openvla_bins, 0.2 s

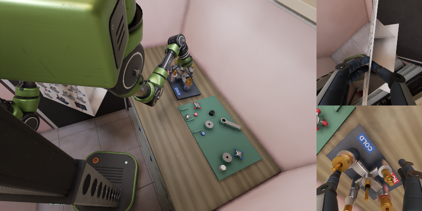R 150 -199 998, -8 56 82, -97 -25 7, 126, tips 0 -75 145, 12 74 147, -12 74 146. L -563 -189 800, -36 54 76, 35 -67 65, 0, tips 0 7 144, 12 -6 146, -12 -7 146. Base. Camera 1671, 8 -56 -82

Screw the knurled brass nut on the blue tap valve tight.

130 137 122 128 128 128 255 128 128 128 128 128 128 128 128 128 128 128 128 128 128 128 0 128 128 128 128 128 128 128 128 128 128 128 128
